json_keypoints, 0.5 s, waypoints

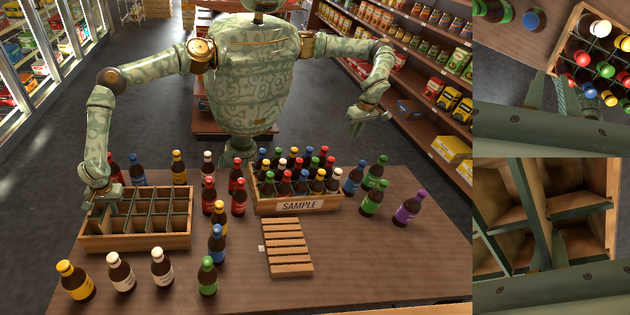R 265 -665 99, -1 1 -100, -35 -94 0, 4. L 422 270 312, 0 0 -100, -11 -99 0, 20. Base. Camera 961 -542 898, -66 35 -66, 42 90 6
{"right": {"points": [266.4, -665.5, 218.8, 269.3, -653.6, 98.9, 261.0, -675.7, 98.8]}, "left": {"points": [422.0, 269.6, 431.6, 420.0, 250.0, 311.5, 424.2, 289.8, 311.6]}, "base": [0.0, 0.0, 0.000]}

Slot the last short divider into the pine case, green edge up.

{"right": {"points": [265.9, -665.3, 178.5, 271.7, -646.1, 58.5, 257.8, -683.2, 58.5]}, "left": {"points": [422.2, 269.9, 431.4, 420.2, 250.2, 311.4, 424.4, 290.0, 311.4]}, "base": [-0.1, -0.1, 0.000]}
